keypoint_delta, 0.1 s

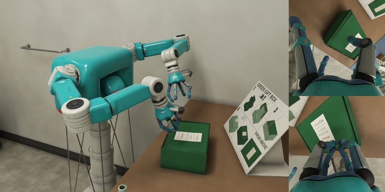R 115 510 958, 40 91 14, -91 41 -2, 10, tips 0 -10 123, 12 0 124, 0 13 124, -13 0 124. L 174 471 1196, 24 91 -35, 90 -33 -26, 70, tips 0 42 123, 93 0 112, 0 -41 123, -92 0 112. Base. Camera 1524, 0 36 93, 100 0 0

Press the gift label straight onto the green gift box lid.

R512514513489498525506491525t500506497i493500496m500491496r509500496 L500500500504499499496502501t500500500i503500497m500500500r496500496
